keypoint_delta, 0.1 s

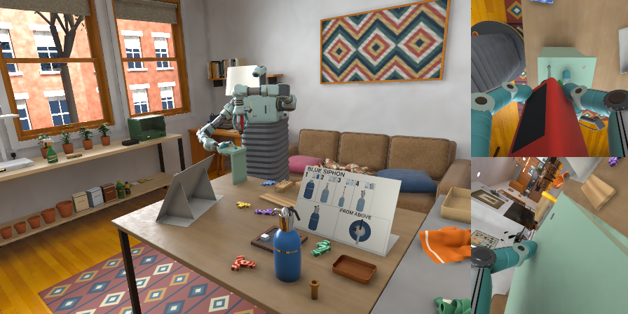R -32 492 1983, 77 11 -63, -11 99 4, 7, tips 0 -24 145, 4 3 145, -5 4 142. L 13 337 1999, 0 100 -3, -19 -3 -98, 39, tips 0 24 145, 22 -19 145, -28 -8 145. Base. Camera 705, -2 26 97, 100 7 0

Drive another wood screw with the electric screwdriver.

R500503500505470498494543503t498542471i466473457m533479459 L499521498503500517499498487t500462474i457531459m550520458 B500500500
